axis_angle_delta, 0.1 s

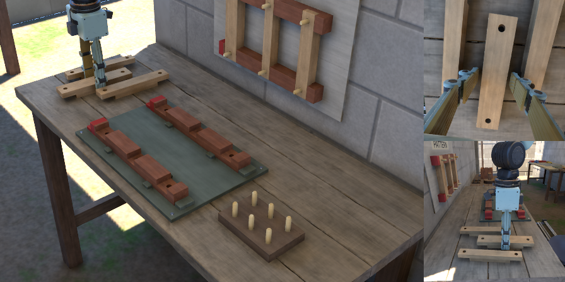R 786 555 834, 0 0 -100, -8 -100 0, 72. Camera 74 -920 1693, 52 64 -57, 78 -63 0

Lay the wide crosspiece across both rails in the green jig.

position: 0.0 0.0 0.0; gripper: 3.2
